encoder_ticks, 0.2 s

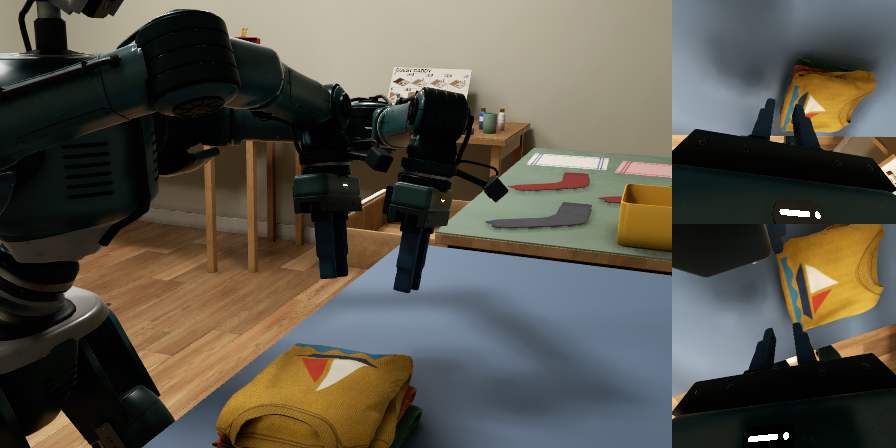R joints 110 -12 -103 85 -78 88 -86, 377 103 959, 18 -21 -96, -3 -98 21, 25. L joints 84 33 -76 92 96 -94 -122, 478 104 957, -9 -21 -98, 0 -98 21, 26. Torso joints 353. Base. Camera 749 -758 1262, -38 89 -25, 92 40 1
3302,1910,877,3020,1157,3054,1075,25,3002,2427,1188,3090,3136,982,663,26,353,0,0,2048

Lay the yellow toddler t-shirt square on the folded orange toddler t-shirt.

3308,1924,884,3040,1161,3053,1083,65,3006,2435,1188,3099,3135,975,664,66,353,0,0,2048
